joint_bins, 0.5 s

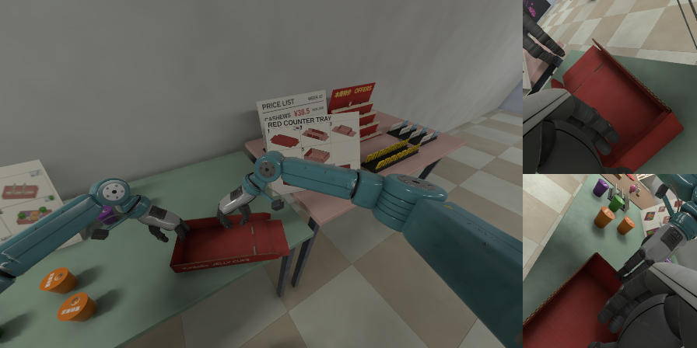R joints 78 17 -81 84 92 -59 -34, 467 40 931, 0 0 -100, -7 100 0, 22, tips 15 28 124, 21 65 126, 4 66 125. L joints 52 49 -51 91 89 -76 -59, 468 247 875, -1 10 -99, -4 99 11, 30, tips 15 -29 124, 20 -76 128, 4 -72 128. Torso joints 319. Base. Camera 150 -8 1385, 77 -7 -64, -9 -100 0

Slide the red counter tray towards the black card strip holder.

127 127 128 126 128 128 127 59 128 128 128 128 128 128 128 128 128 119 118 120 106 131 146 108 58 128 128 128 129 136 126 128 133 126 129 128 128 128
